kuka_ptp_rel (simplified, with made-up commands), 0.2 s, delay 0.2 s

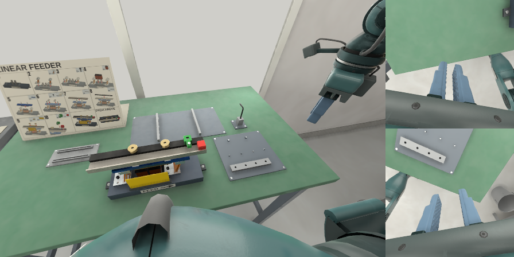R joints 101 84 -78 118 -77 110 -1, 338 -385 245, 0 1 -100, 60 -80 -1, 30. L joints 125 88 -104 117 101 -108 5, 330 412 235, 0 0 -100, -43 -90 0, 11. Torso joints 379. Base. Head -11 45. Camera 109 -16 489, 69 -14 -71, -19 -98 0

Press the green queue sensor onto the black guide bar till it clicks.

R: PTP_REL {A1 -0.56, A2 1.60, A3 -0.26, A4 0.11, A5 -0.56, A6 -0.96, A7 1.17}
L: PTP_REL {A1 0.03, A2 0.03, A3 0.03, A4 0.07, A5 0.02, A6 -0.04, A7 0.05}
